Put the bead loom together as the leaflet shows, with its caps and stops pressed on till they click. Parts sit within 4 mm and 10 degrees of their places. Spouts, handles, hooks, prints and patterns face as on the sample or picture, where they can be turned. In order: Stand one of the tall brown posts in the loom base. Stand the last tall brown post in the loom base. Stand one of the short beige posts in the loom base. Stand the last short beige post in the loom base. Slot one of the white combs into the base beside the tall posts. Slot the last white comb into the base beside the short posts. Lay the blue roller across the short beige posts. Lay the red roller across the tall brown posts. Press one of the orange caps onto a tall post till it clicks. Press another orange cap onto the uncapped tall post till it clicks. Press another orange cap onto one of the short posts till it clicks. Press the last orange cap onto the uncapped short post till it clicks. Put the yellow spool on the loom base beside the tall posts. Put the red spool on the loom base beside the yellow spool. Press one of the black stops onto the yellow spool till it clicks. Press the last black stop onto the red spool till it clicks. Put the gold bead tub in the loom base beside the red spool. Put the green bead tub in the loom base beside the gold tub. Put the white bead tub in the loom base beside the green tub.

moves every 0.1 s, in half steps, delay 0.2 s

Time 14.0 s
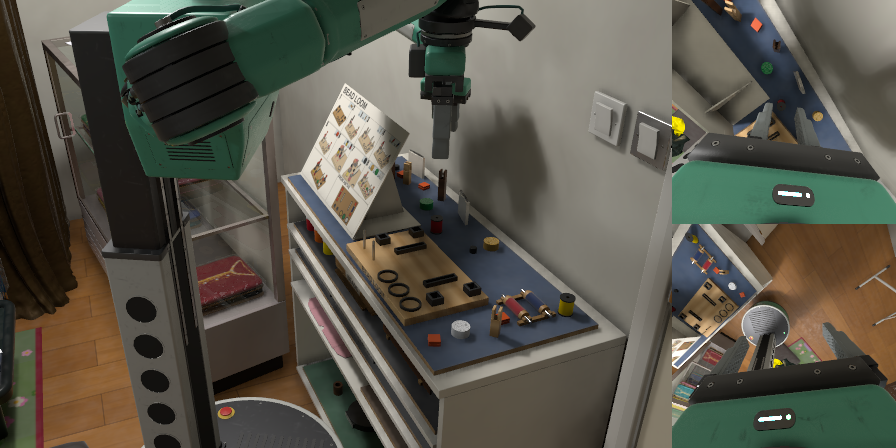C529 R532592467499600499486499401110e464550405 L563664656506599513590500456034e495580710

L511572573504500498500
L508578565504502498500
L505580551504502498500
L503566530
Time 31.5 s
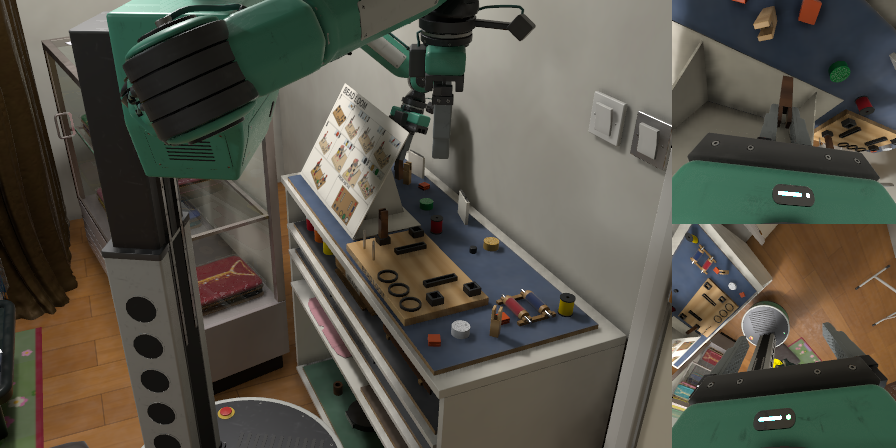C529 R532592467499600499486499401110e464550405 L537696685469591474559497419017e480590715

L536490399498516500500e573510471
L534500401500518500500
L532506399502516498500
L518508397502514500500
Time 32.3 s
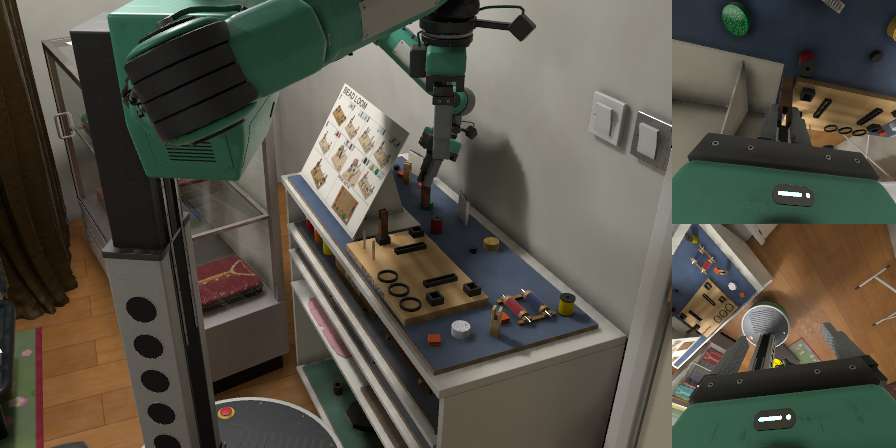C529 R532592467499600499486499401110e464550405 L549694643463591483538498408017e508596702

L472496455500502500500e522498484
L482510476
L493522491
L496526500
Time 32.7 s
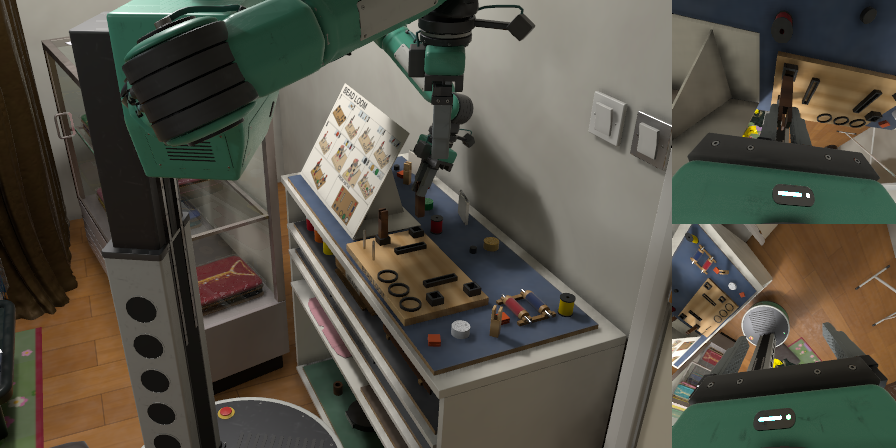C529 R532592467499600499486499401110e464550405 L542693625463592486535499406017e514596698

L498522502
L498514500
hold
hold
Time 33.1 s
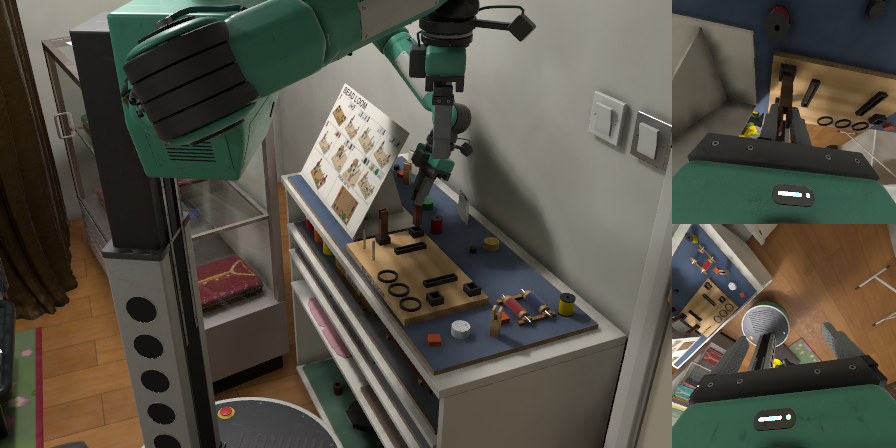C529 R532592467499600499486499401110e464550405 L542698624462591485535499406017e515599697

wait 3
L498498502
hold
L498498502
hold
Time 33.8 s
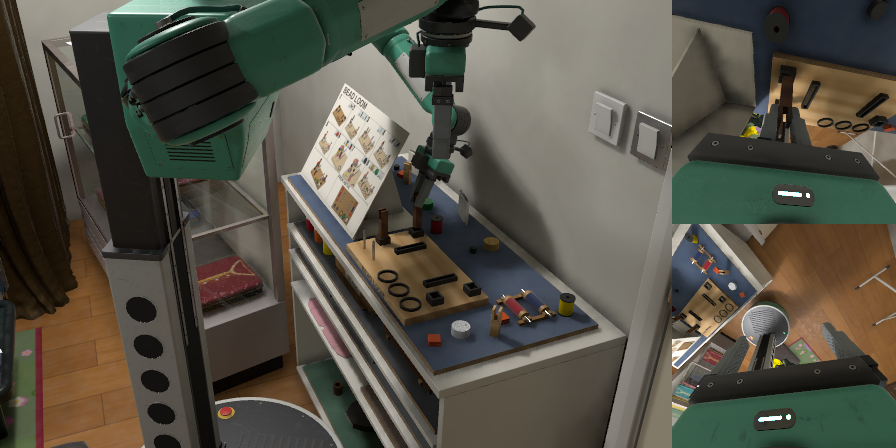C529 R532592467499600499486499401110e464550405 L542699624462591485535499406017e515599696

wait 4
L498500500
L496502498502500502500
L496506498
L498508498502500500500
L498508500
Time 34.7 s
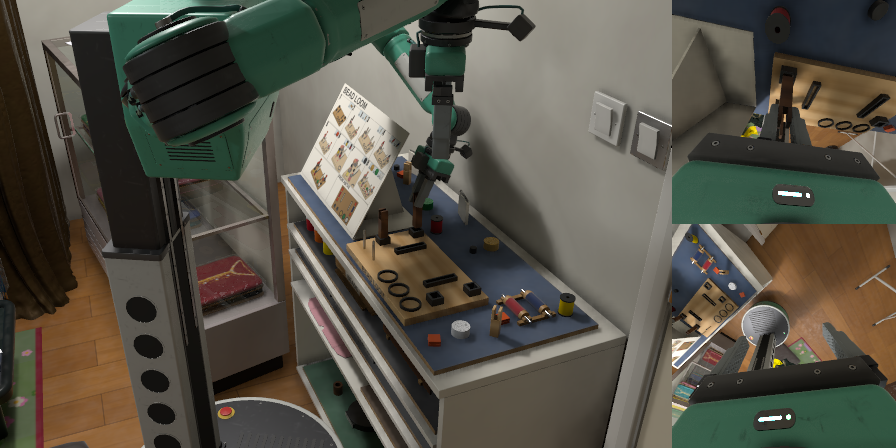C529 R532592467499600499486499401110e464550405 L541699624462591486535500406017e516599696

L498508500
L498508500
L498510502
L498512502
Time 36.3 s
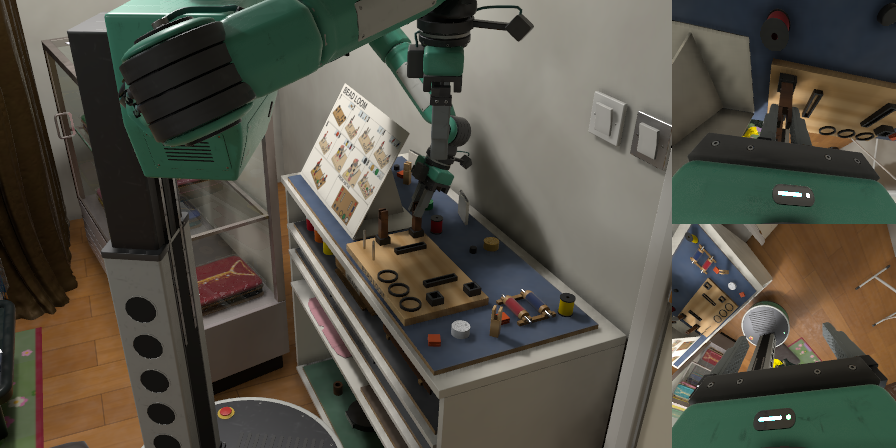C529 R532592467499600499486499401110e464550405 L541705624461591486535501406018e517603694

hold
hold
L498498500500500498511
hold
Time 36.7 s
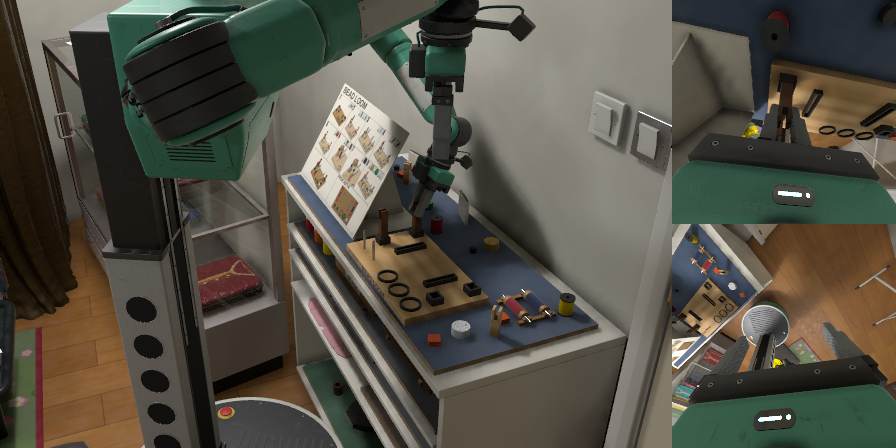C529 R532592467499600499486499401110e464550405 L541705624461591486534501406017e517603694

hold
hold
hold
L496486500
L496466502
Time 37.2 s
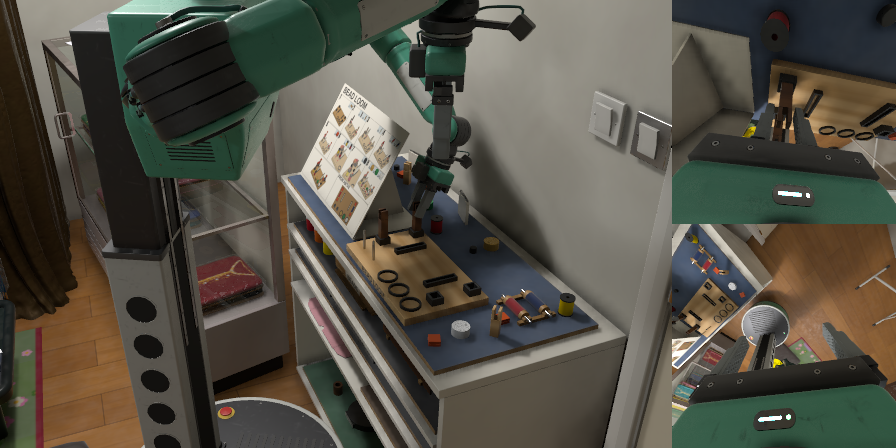C529 R532592467499600499486499401110e464550405 L542705624461591486535501406028e517602694

L498454502
L500452502500502500506
L509462511500504498500
L520474524501508494500
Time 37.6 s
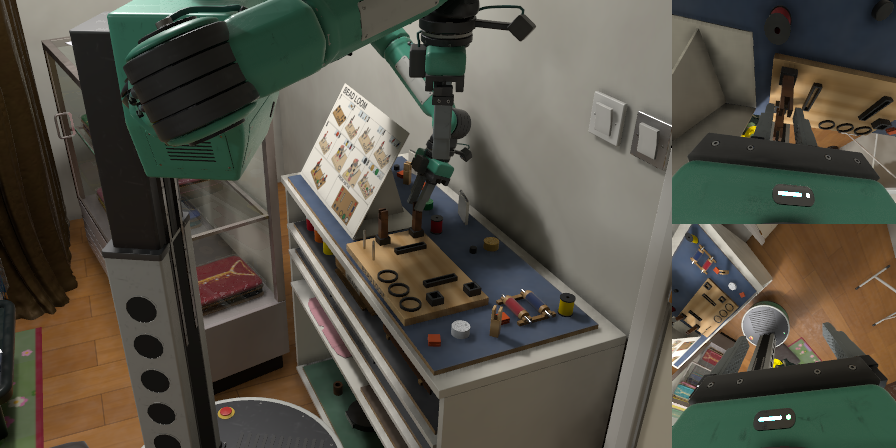C529 R532592467499600499486499401110e464550405 L541699624462591486534500406028e515600696

L533484548499516490500
L547492571499522488500e487482513
L546494587497526486500
L533494596498530484500
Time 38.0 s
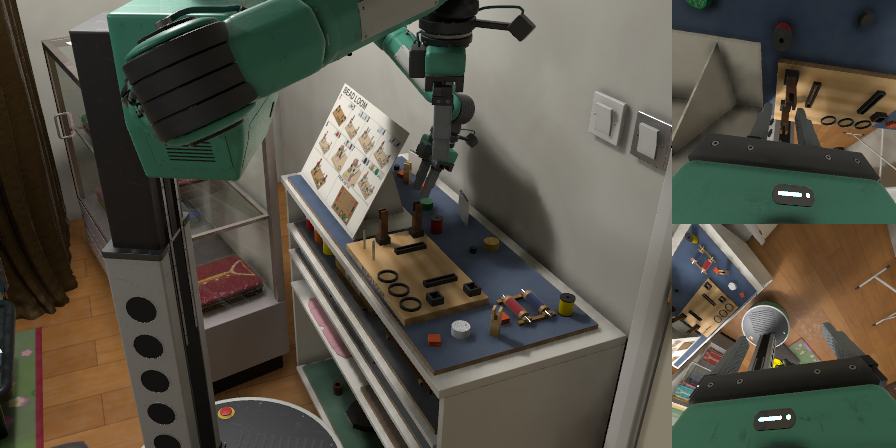C529 R532592467499600499486499401110e464550405 L546693630465593489527499404034e512597699

L514492604496530483500
L497488606496530483500
L489488607498530484500
L485488605498530484500
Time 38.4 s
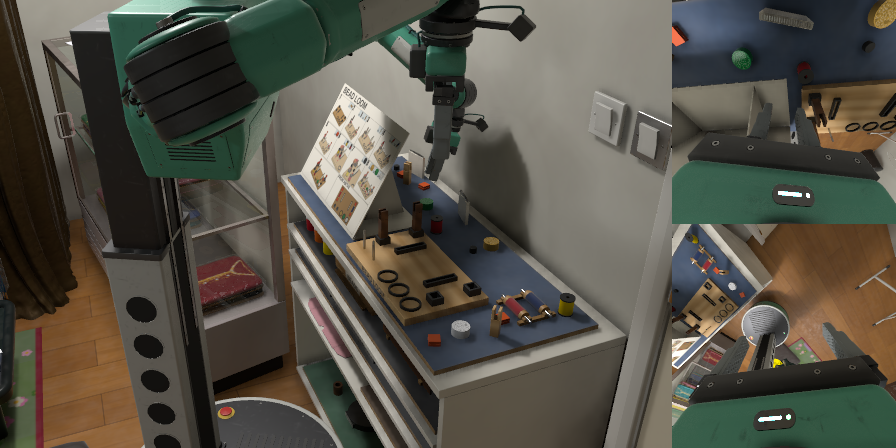C529 R532592467499600499486499401110e464550405 L554692650473596493506494400034e504593705

L485492607500530484500
L487498607502532484500
L488508605502532484500
L484518601502532484500
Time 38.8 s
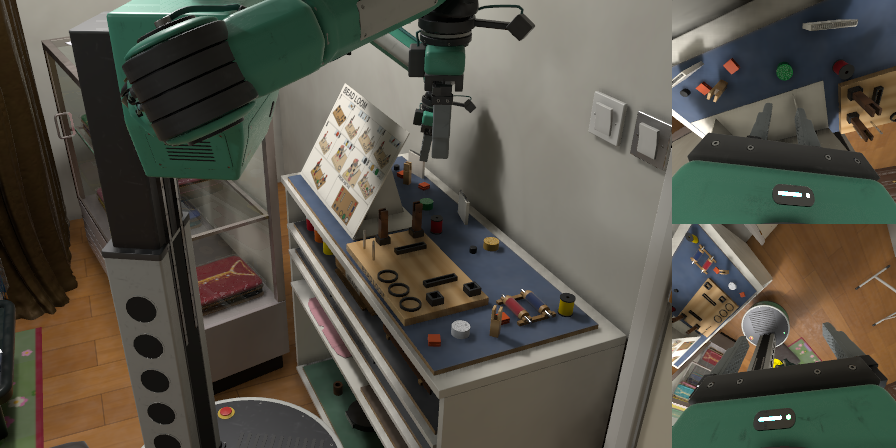C529 R532592467499600499486499401110e464550405 L552690674484599495482492402034e487590713

L479528594503530486500
L475536588503528486500
L477538568501522488500
L484532541501514492500
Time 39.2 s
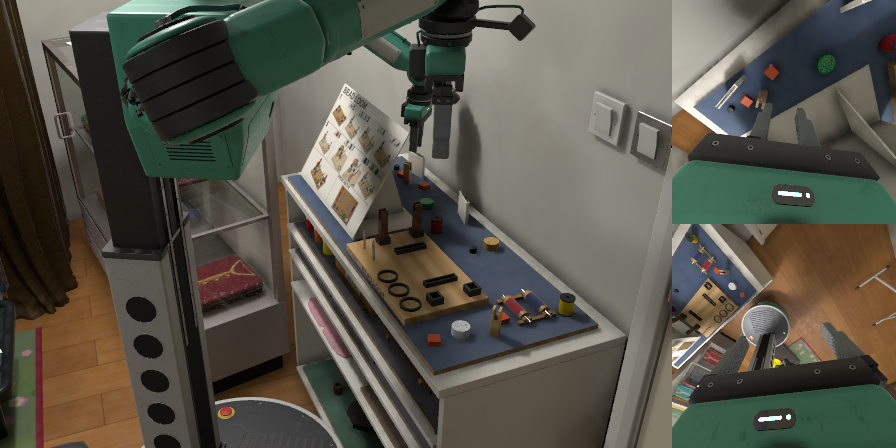C529 R532592467499600499486499401110e464550405 L549694697495600498458496409034e475588716

L492528519502508496500
L495524506
L498514500
L498506498
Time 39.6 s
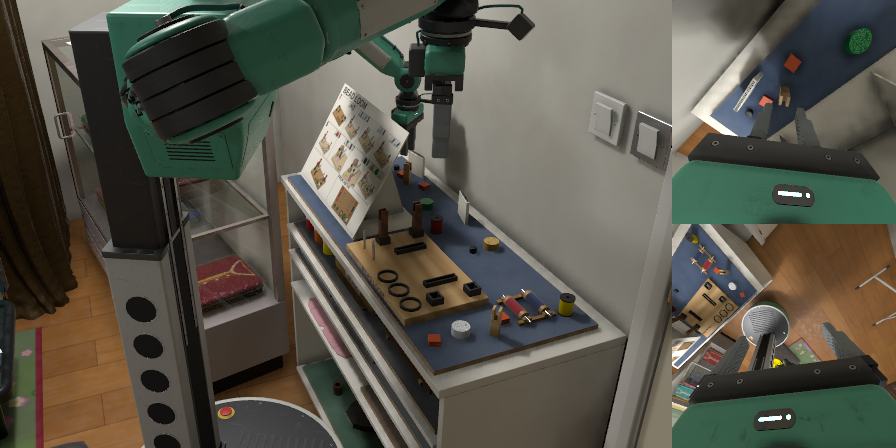C529 R532592468499600499486499401110e464550405 L545701707501600499448499415034e473588717

hold
hold
hold
hold
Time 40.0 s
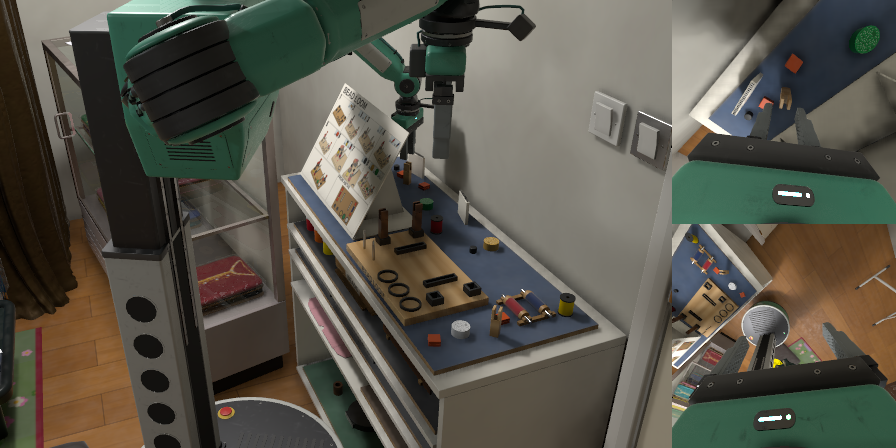C529 R532592467499600499486499401110e464550405 L545705708501600499447500415034e474588717

hold
hold
L498496496
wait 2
L500512496
L501528494
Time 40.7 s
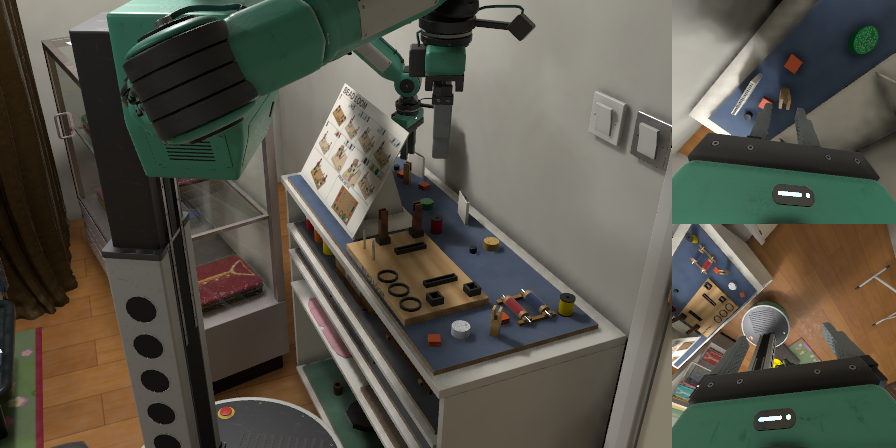C529 R532592467499600499486499401110e464550405 L545704707501600499447500415034e474588717

L500540496500500502500
L498544498e541516490
L498540498
L500528498
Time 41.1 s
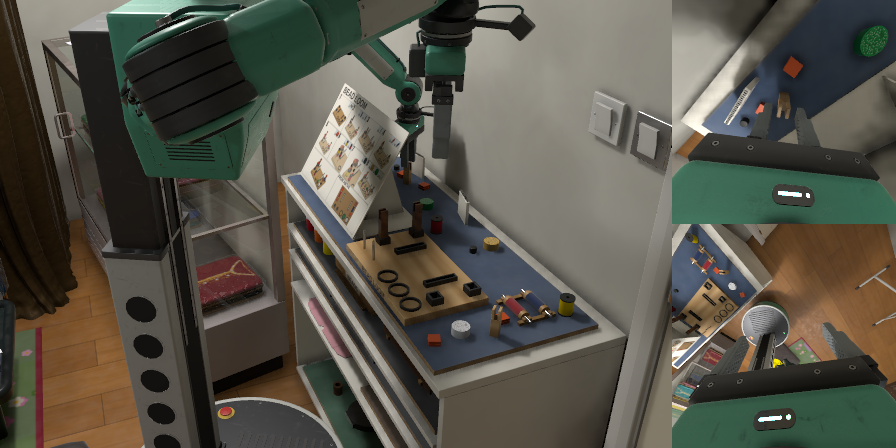C529 R532592467499600499486499401110e464550405 L546712707500600499447499415034e478591716

L494516499
hold
hold
L498496500500500500475
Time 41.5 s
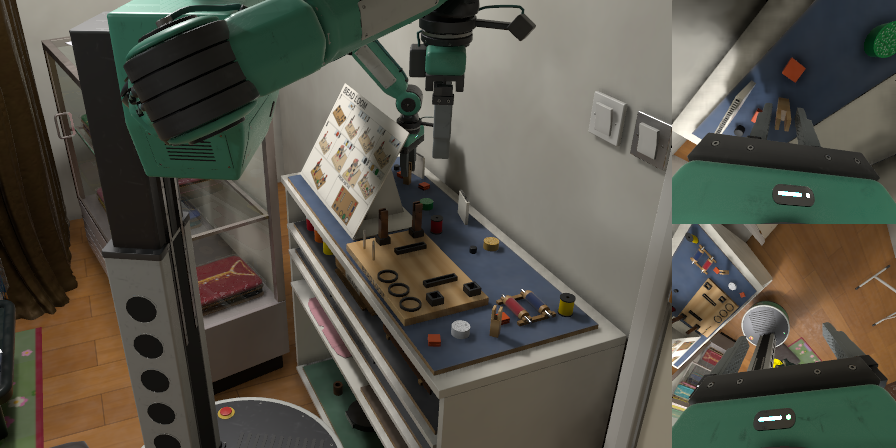C529 R532592467499600499486499401110e464550405 L546717707500600499447499415034e483593714

hold
hold
hold
hold
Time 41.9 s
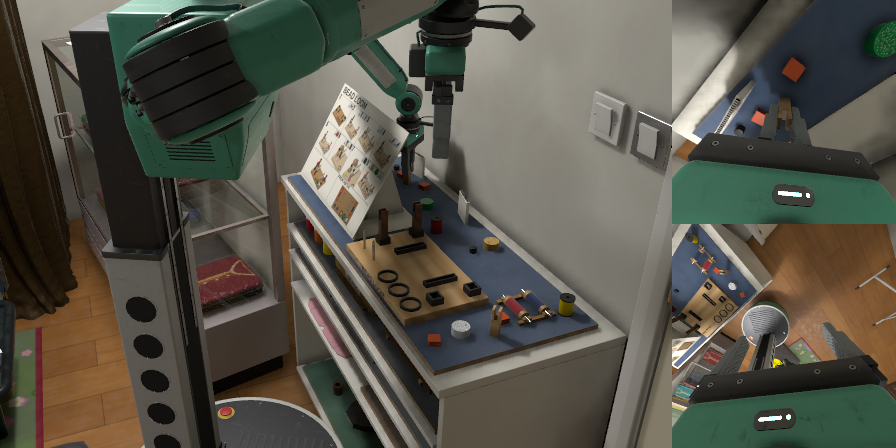C529 R532592467499600499486499401110e464550405 L546717707500600499447499415018e483593714

hold
L498478498
L501456494
L506434484500498500500
L513420471500494500500
L521418452500490500500
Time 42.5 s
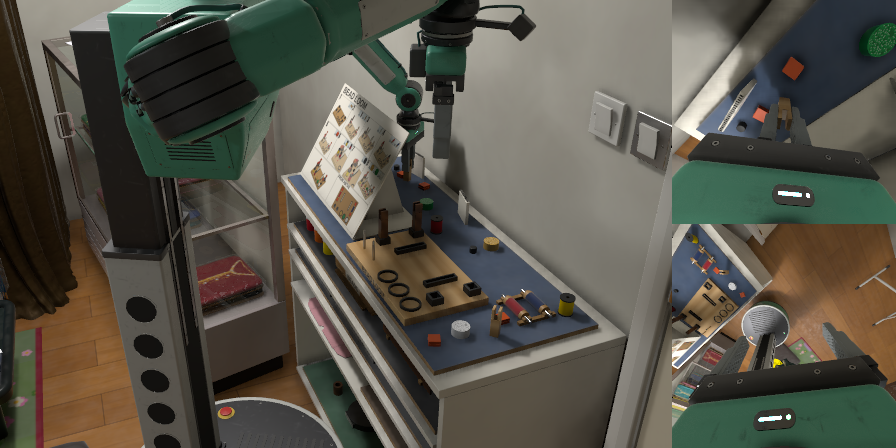C529 R532592467499600499486499401110e464550405 L546714707500600499447499415017e481591715

L528426437500488500500
L536438423500486500500
L537452413500484500500
L535464407500482500500
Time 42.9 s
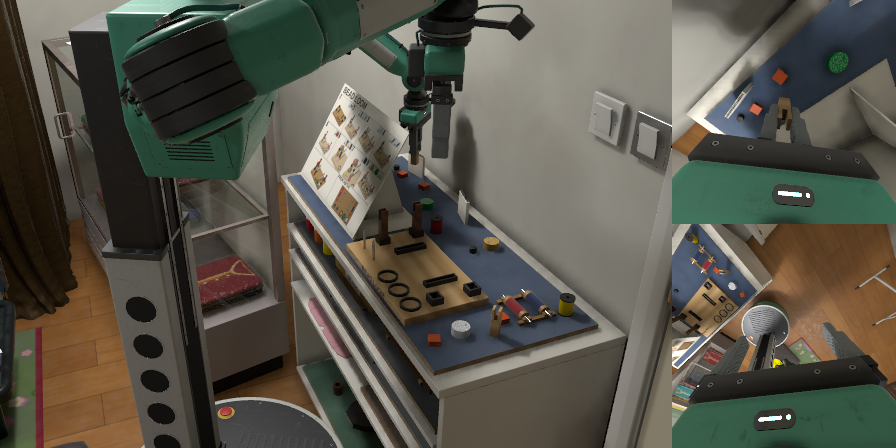C529 R532592467499600499486499401110e464550405 L551696697500600500453500412017e476588716

L534472405500482500500e556500485
L530480402500482500500
L528486398500482500500
L522494396498482500500
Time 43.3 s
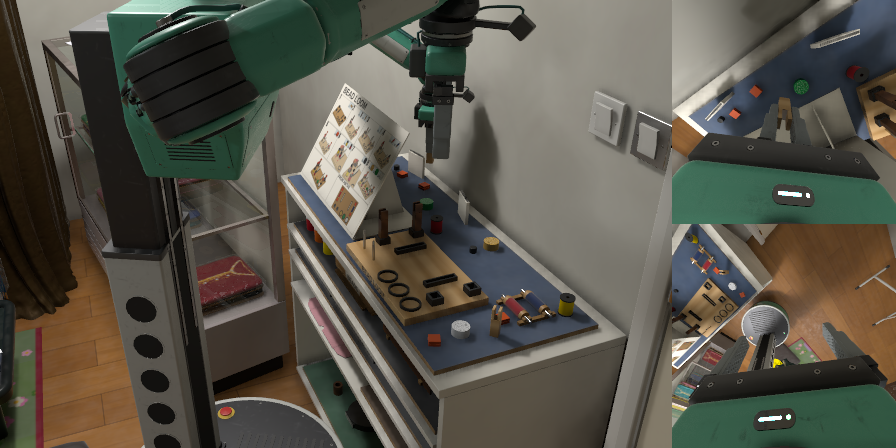C529 R532592467499600499486499401110e464550405 L559688677500600500465500406017e485589714

L520498396498482500500
L518500397500480500500
L516500397500480500500
L514500397498482500500e573512451
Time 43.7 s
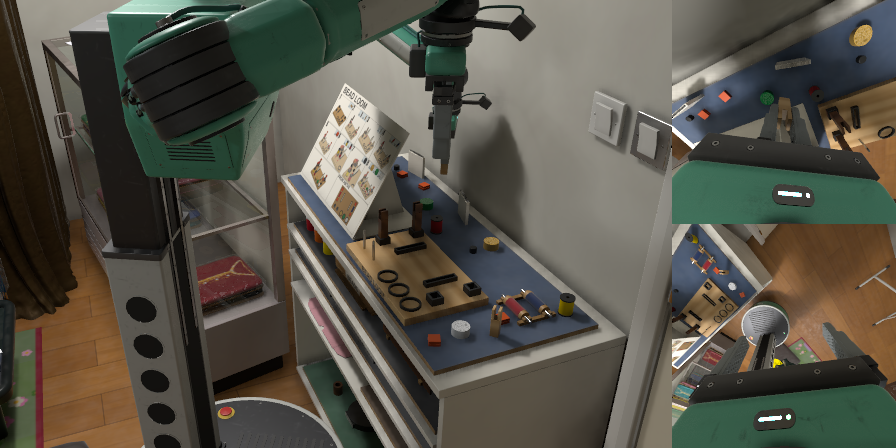C529 R532592467499600499486499401110e464550405 L565686655500600500479500402017e499591708

L512500397498482500500e571508449
L509500394500482498500e570512445
L506500396500482500500e566514442
L504498396500482500500
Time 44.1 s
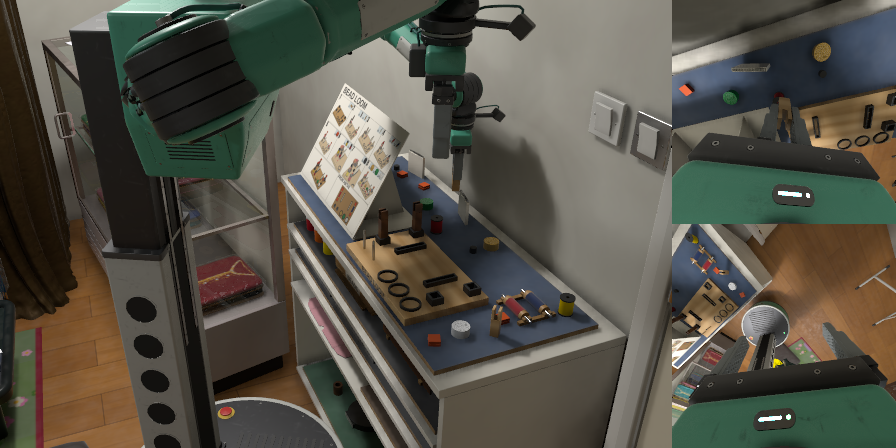C529 R532592467499600499486499401110e464550405 L568687632500600500493500400017e514593698

L504498396500482500500
L500500396498482500500
L498502395498482500500e556516425
L496504397500482498500
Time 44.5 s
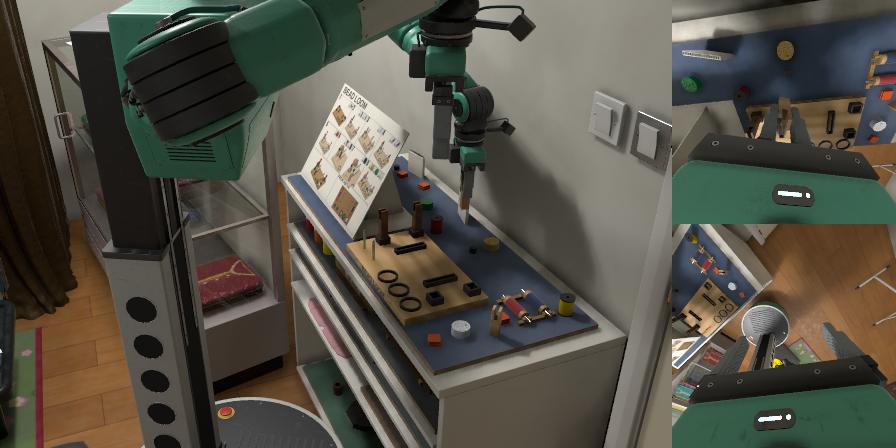C529 R532592467499600499486499401110e464550405 L570687608500600501508501400017e528597684

L494506397500482498500
L490510397500484500500
L488516400500484500500e539522411
L489526410498486500500
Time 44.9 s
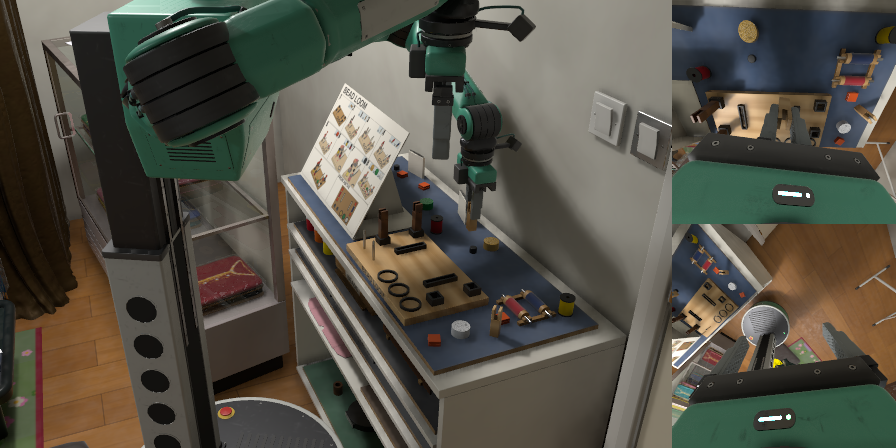C529 R532592467499600499486499401110e464550405 L569688585500600501521501402017e540601668

L489534425498488500500
L491538451498492500500
L495538473500496498500
L497534492500498498500
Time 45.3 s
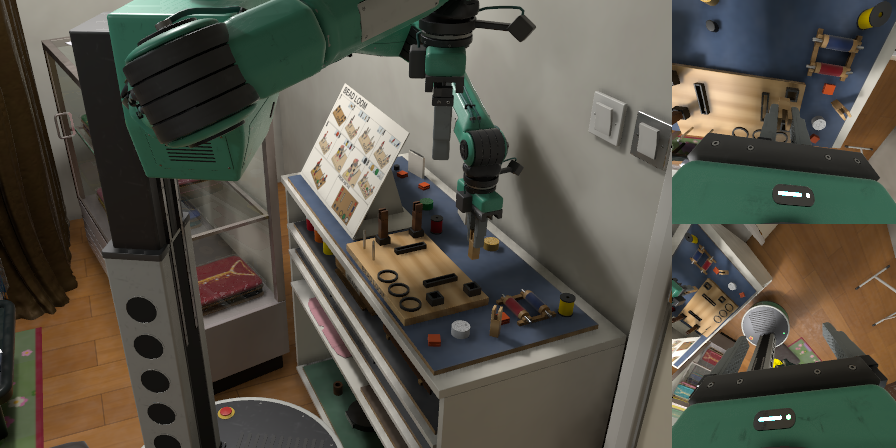C529 R532592467499600499486499401110e464550405 L567694565500600501532501405017e546607650

L496528500
L498526502
L500522502
L500512502
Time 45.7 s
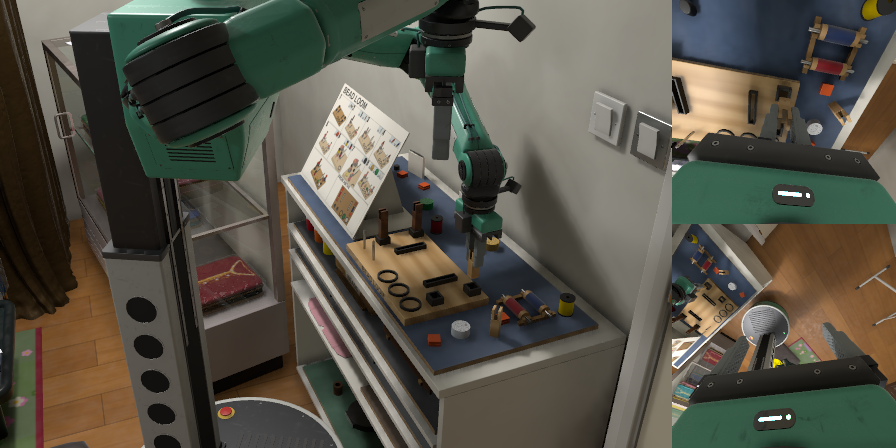C529 R532592467499600499486499401110e464550405 L567702561500600501534501406017e546612645

L498504502
hold
hold
hold
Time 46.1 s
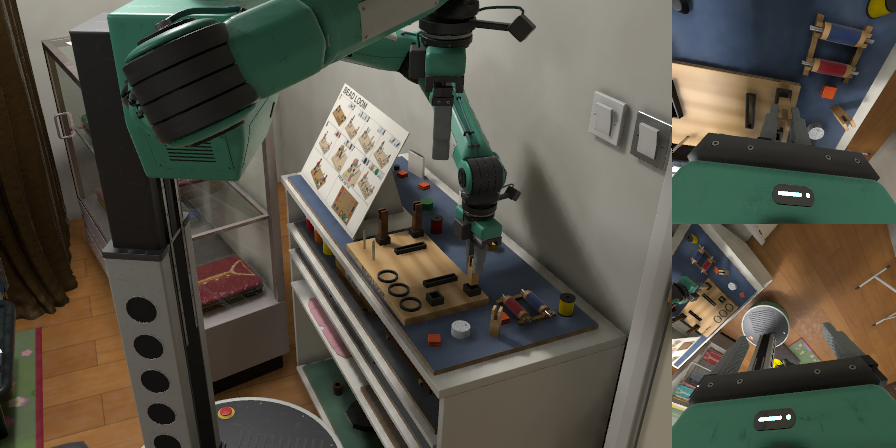C529 R532592467499600499486499401110e464550405 L567705561500600501534501406017e546614645

hold
hold
L499498506
Le502494498
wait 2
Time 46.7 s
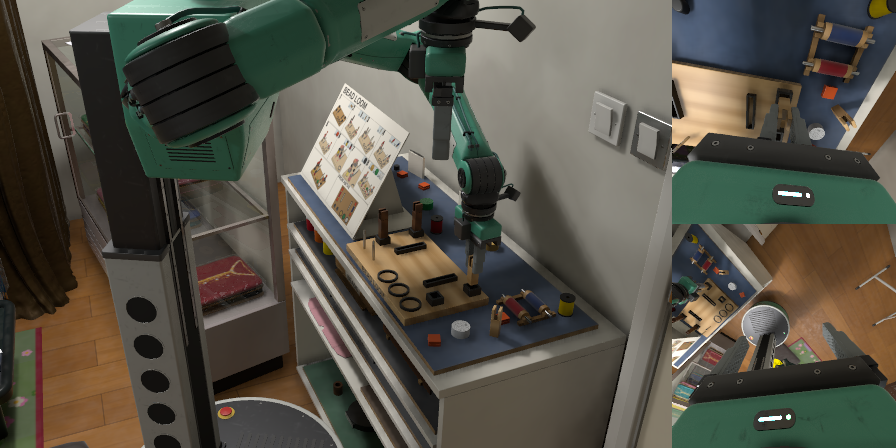C529 R532592467499600499486499401110e464550405 L567705561501600501534501406017e546614645

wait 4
L498500502
L500504502
L500506502
L500508502
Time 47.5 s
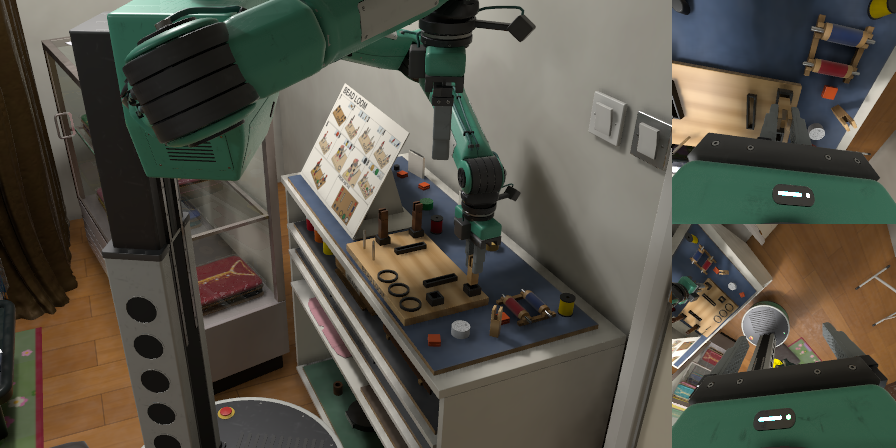C529 R532592467499600499486499401110e464550405 L567705561501600501534501406017e546614645

L500508502
L498508502
L498508502
L498508502
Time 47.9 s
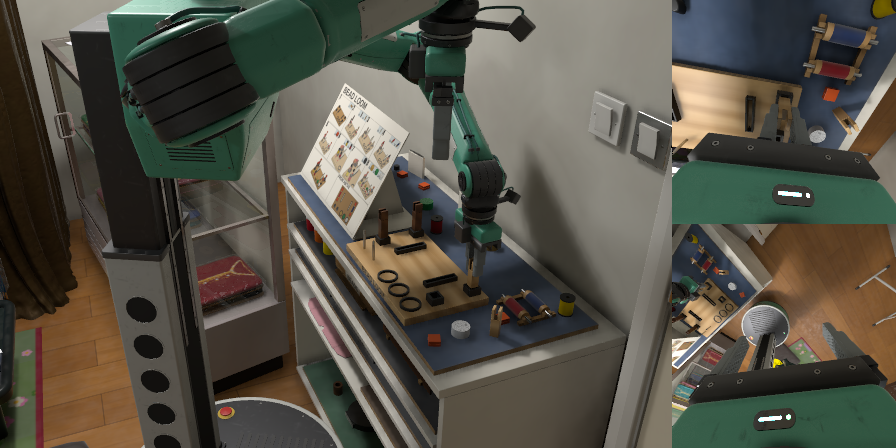C529 R532592467499600499486499401110e464550405 L567707561500600501534501406017e546615644

L498512502
L498514504
L498516504
L498518502
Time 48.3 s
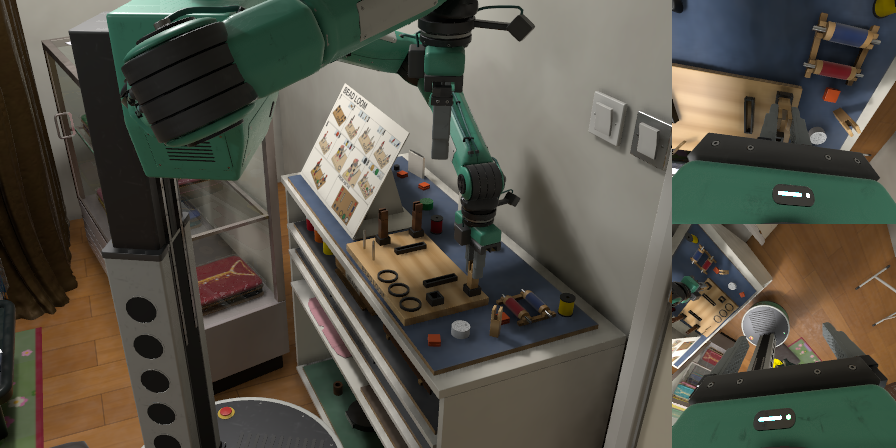C529 R532592467499600499486499401110e464550405 L567709561501600501534501406017e545616644

L498520502
L498520504
L498520504
L498522504
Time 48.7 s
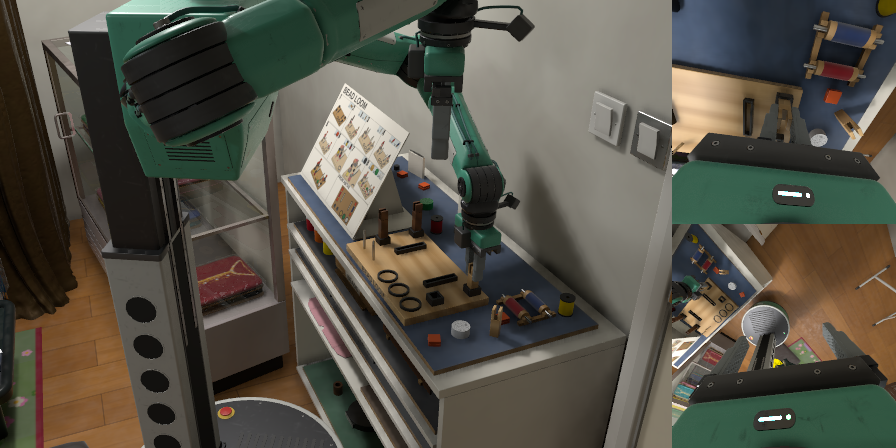C529 R532592467499600499486499401110e464550405 L567710561501600501534501406017e545617643

L498522502
L500498502
L498498502
hold
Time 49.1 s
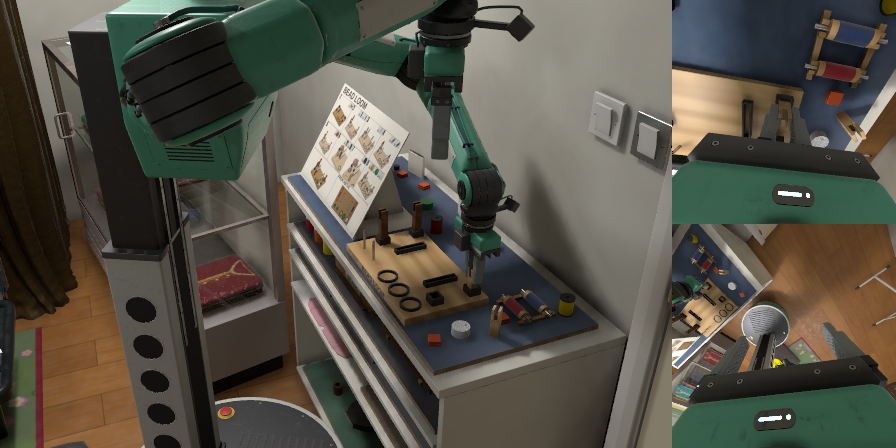C529 R532592467499600499486499401110e464550405 L567712561501600501534501406018e545618643

hold
hold
hold
L498500502498500500511
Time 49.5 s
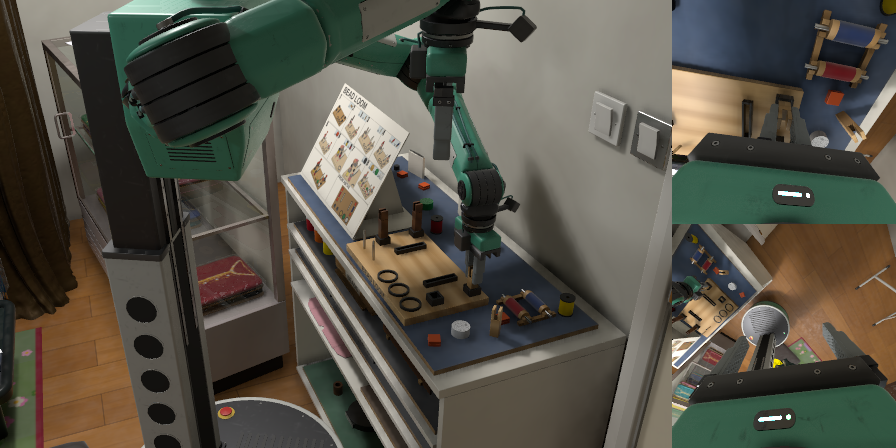C529 R532592467499600499486499401110e464550405 L567712561500600501534501406017e545618643

hold
hold
L500498502500498500500
L500496502
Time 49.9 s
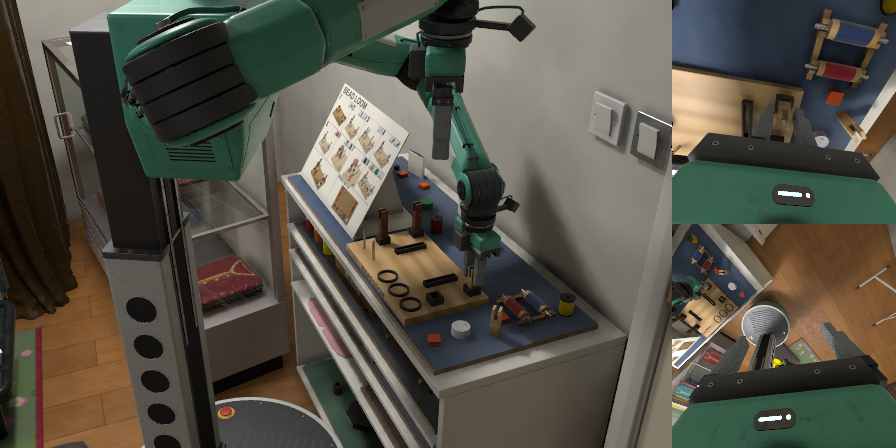C529 R532592467499600499486499401110e464550405 L567712561500600500534500406028e545618643

L498482502
L498464502
L498450502
L498444500500498500506
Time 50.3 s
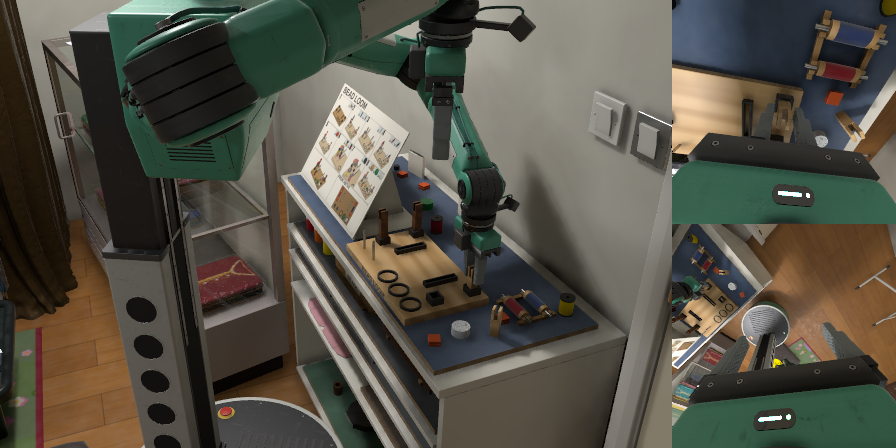C529 R532592467499600499486499401110e464550405 L567711561500600500535500406028e545617644

L501452490500490500500e508476497
L504464480500480502500
L505474468500472502500
L508480461500468500500
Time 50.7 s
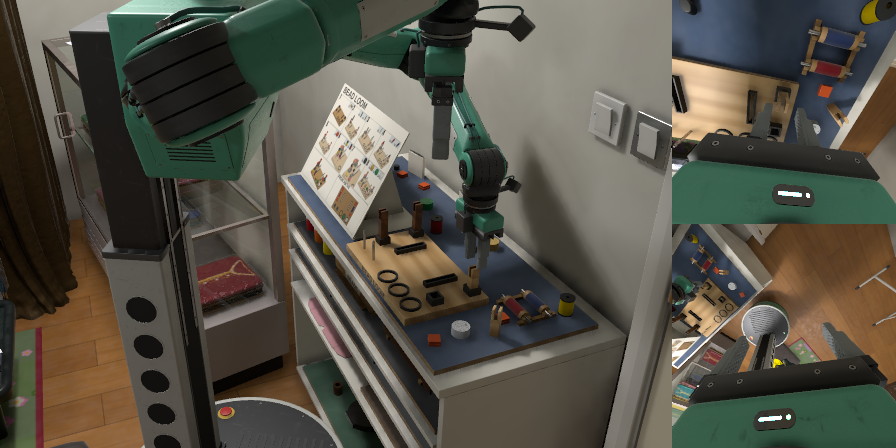C529 R532592467499600499486499401110e464550405 L567701561501600500536500407034e546612645

L509486451498466500500
L508490440498466500500
L508498437500468498500e509508435
L511504435500468498500e505510430
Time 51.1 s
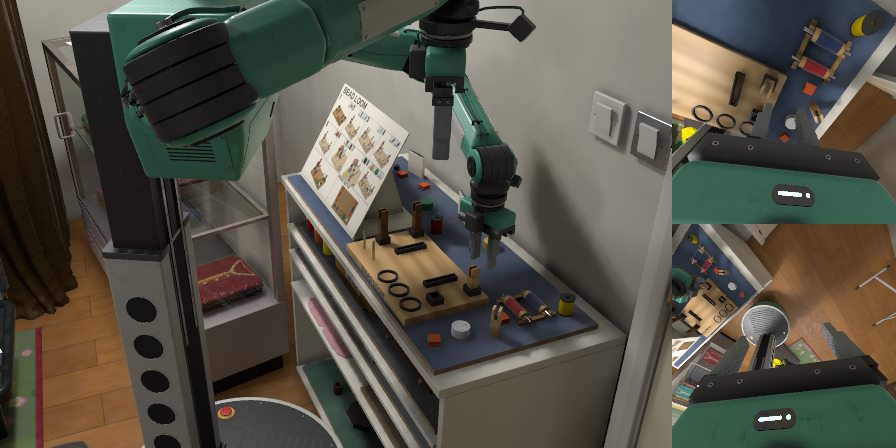C529 R532592467499600499486499401110e464550405 L569696551500600500558500419034e548612638

L510506441500466500500e500514436
L507508450498466500500
L505510466498468498500
L506510480500472498500
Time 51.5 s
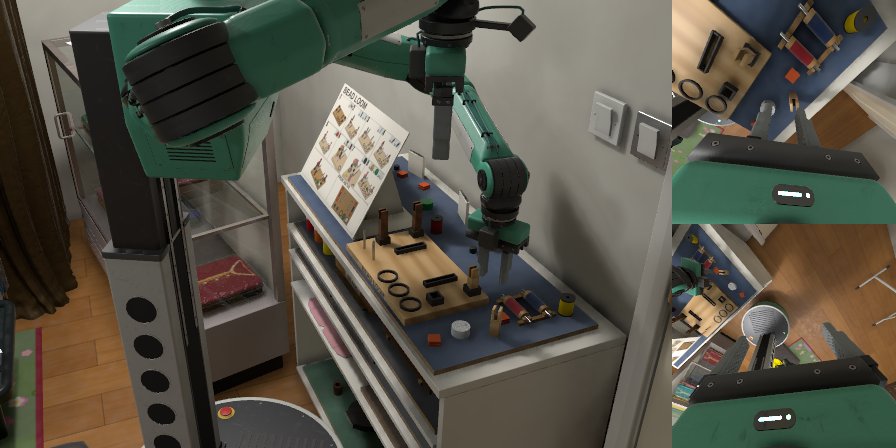C529 R532592467499600499486499401110e464550405 L572696537500600500577500437034e549615624

L505516492500478500500
L500522500498486500500
L500524502
L500522502
